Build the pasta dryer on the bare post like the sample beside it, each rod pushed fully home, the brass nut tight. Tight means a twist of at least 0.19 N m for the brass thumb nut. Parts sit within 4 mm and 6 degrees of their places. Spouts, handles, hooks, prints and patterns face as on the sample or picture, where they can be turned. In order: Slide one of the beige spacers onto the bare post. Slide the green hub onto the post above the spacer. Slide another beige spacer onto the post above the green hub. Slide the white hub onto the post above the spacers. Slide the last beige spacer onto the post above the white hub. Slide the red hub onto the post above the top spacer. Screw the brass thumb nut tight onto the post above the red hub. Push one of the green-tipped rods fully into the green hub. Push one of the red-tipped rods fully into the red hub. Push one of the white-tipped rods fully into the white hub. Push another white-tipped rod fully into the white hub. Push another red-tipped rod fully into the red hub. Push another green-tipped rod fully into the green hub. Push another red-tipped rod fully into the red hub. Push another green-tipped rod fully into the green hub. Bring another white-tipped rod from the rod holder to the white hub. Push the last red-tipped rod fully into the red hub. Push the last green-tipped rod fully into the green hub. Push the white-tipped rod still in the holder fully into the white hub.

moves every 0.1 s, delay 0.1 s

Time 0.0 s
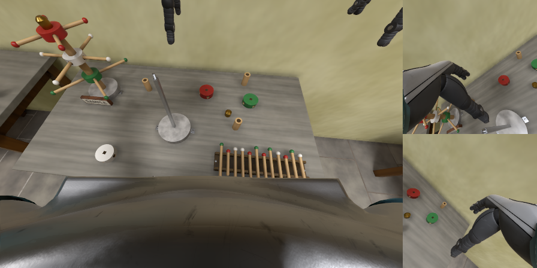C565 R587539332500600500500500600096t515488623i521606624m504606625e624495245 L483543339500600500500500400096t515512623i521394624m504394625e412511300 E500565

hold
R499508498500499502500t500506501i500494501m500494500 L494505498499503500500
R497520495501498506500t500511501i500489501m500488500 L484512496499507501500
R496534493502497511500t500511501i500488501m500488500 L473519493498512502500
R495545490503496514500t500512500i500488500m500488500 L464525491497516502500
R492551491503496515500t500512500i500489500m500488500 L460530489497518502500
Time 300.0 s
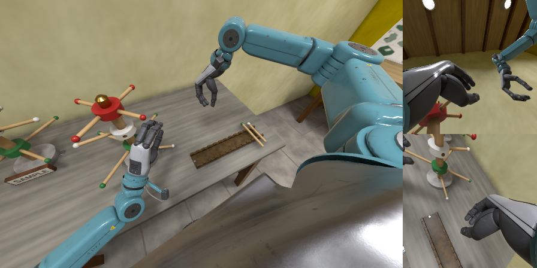C553 R507586351519593469420533550018t515530624i521564625m504563625e586542329 L467578312528500596497600501020t515471624i521436626m504436625e406598212 E468553

R536523504503481505500
R536523505503482505500
R536524504503482504500
R534524504503481504500
R534524504503481504500
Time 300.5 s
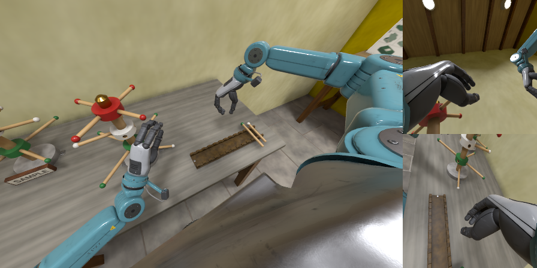C553 R527599353519596481405523521018t515530624i521564625m504563625e600543319 L467578312528500596497600501020t515471624i521436626m504436625e406598212 E468553

R533523503504481503500
R533523503504482503500
R532524503503482504500
R532524503503481504500
R532524503503481503500
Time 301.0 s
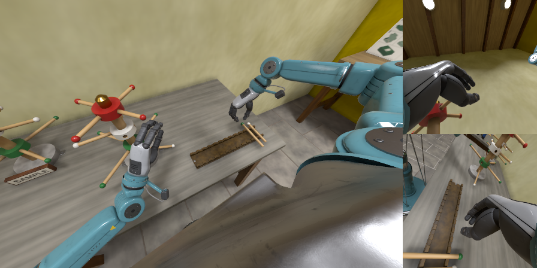C553 R545612356516598494402515489018t515530624i521564625m504563625e606543314 L467578312528500596497600501020t515471624i521436626m504436625e406598212 E468553

R531525503503481503500
R529527503503482503500
R524525502503485503500
R518522502502489502500
R510515501501494501500
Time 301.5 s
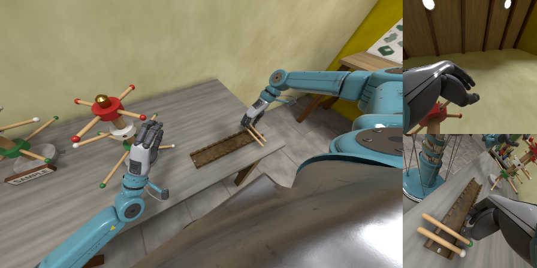C553 R560626358510599503410511459018t515530624i521564625m504563625e606546313 L467578312528500596497600501020t515471624i521436626m504436625e406598212 E468553

hold
R501501500
hold
hold
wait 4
R501499500
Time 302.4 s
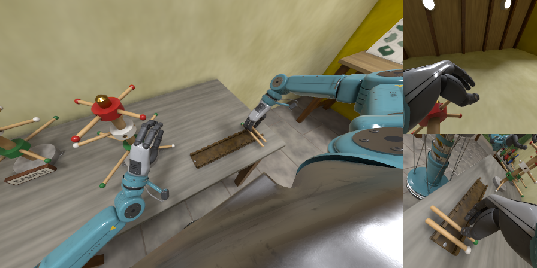C553 R563630358509599505412510454018t515530624i521564625m504563625e605547314 L467578312528500596497600501020t515471624i521436626m504436625e406598212 E468553

R502498500
R502499499
hold
hold
hold
R500512500
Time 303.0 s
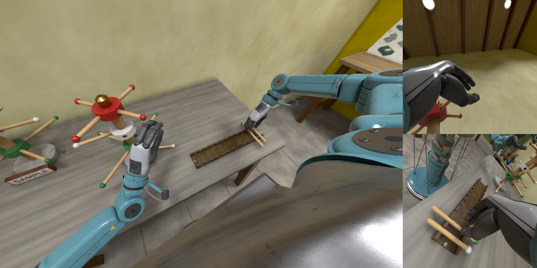C553 R564629358509599505412510454018t515530624i521564625m504563625e606547314 L467578312528500596497600501020t515471624i521436626m504436625e406598212 E468553

R501523499e494506505
R501526499e492507507
R500521501
R500512500
hold
